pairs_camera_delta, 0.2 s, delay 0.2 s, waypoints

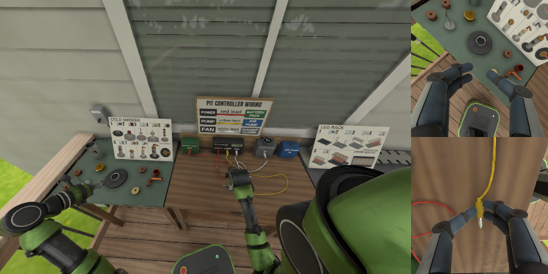R 148 283 803, 0 69 72, -1 72 -69, 9, tips 0 -13 145, 12 14 146, -12 13 147. L -491 230 603, -25 19 95, 81 -49 31, 23, tips 0 20 145, 12 -20 147, -12 -20 147. Base. Head -17 46. Camera 824, 0 -70 -72

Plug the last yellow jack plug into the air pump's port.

R: position x=+2 y=-6 z=-3 rotation rx=+0.9 ry=+1.1 rz=+1.0 grip=-9 thumb thumb_x=+0 thumb_y=+8 thumb_z=-3 index index_x=+0 index_y=-6 index_z=-2 middle middle_x=+0 middle_y=-8 middle_z=-3 | L: position x=+0 y=+0 z=+0 rotation rx=-0.3 ry=-0.3 rz=+0.3 grip=+1 thumb thumb_x=+0 thumb_y=+0 thumb_z=+0 index index_x=+0 index_y=+0 index_z=+0 middle middle_x=+0 middle_y=+0 middle_z=+0
